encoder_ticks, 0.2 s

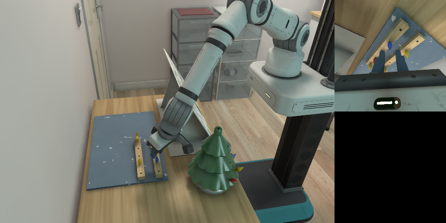R joints -34 60 78 -34 45 108, 652 287 872, 25 -31 -92, 77 64 0, 24. Torso joints 586. Base. Camera 732 964 1494, -14 -82 -56, -99 17 0
1667,2728,2931,1666,2565,3282,24,586,0,0,2048

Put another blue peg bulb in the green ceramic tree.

1667,2733,2929,1664,2563,3283,24,586,0,0,2048
